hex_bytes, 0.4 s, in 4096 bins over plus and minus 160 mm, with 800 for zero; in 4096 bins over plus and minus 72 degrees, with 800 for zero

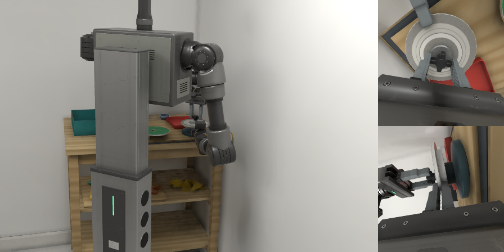R 67 585 2074, -11 0 99, 0 100 0, 6. L 57 549 2151, 0 100 0, -90 0 44, 41. Base. Camera 651, 1 27 96, 100 -4 0

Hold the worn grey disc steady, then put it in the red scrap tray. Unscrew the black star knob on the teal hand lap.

800800800800800800FF68007FF8007F58027FC7E3800800800
